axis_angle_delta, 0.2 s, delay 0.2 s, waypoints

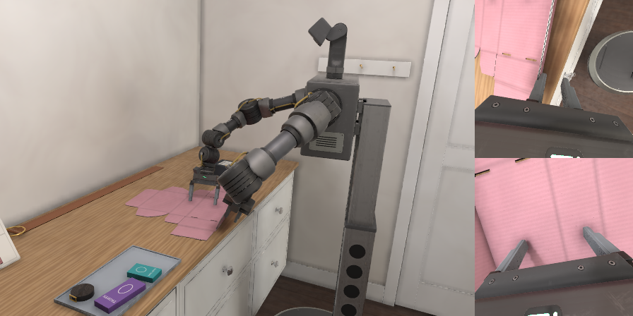R 566 8 17, 0 34 -94, 100 0 0, 109. L 373 192 50, 37 -33 -87, -92 -1 -38, 30. Base. Camera -19 1547 708, 26 -92 -28, -96 -28 4

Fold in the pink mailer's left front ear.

right position: 0.0 0.0 -1.0; rotation: -0.81 -0.58 0.09 0.6; gripper: 11.0
left position: -0.9 2.7 -2.2; rotation: 0.89 -0.23 0.40 9.6; gripper: 3.0
base: 0.0 0.0 0.0
